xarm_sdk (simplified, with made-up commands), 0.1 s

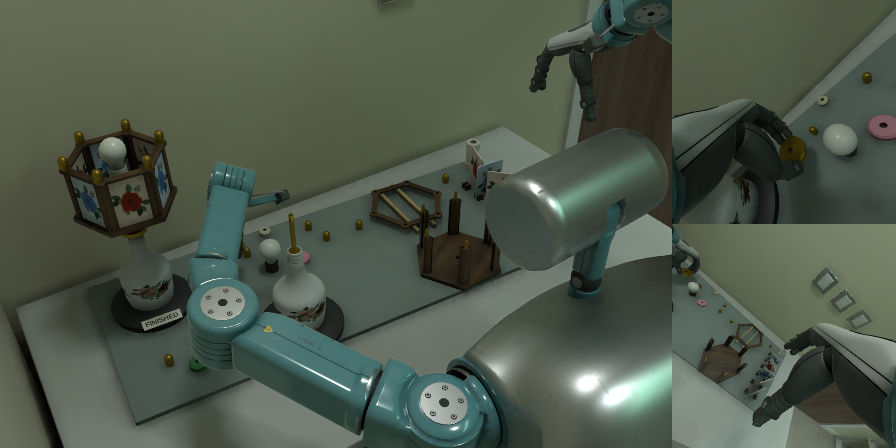R 458 -190 383, 0 0 -100, 100 0 0, 96, tips 15 -12 123, 21 106 124, 4 106 125. L 761 282 86, 0 0 -100, -100 0 0, 38, tips 15 -18 124, 24 -71 126, 7 -70 125. Base. Camera -288 578 927, 72 -35 -60, -47 -88 -5
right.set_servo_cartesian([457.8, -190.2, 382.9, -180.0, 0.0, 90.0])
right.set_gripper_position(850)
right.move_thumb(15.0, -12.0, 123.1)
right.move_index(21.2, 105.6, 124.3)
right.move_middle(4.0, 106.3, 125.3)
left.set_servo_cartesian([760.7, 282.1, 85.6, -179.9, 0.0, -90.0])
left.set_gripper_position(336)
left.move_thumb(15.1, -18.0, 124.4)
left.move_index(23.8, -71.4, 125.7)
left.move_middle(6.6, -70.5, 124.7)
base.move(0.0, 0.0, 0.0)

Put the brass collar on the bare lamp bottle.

right.set_servo_cartesian([458.0, -190.3, 382.8, -180.0, 0.0, 90.0])
left.set_servo_cartesian([735.4, 275.6, 130.9, -180.0, 0.0, -90.0])
left.set_gripper_position(200)
left.move_thumb(16.1, -32.4, 121.9)
left.move_index(22.9, -62.8, 123.7)
left.move_middle(5.6, -64.5, 123.6)
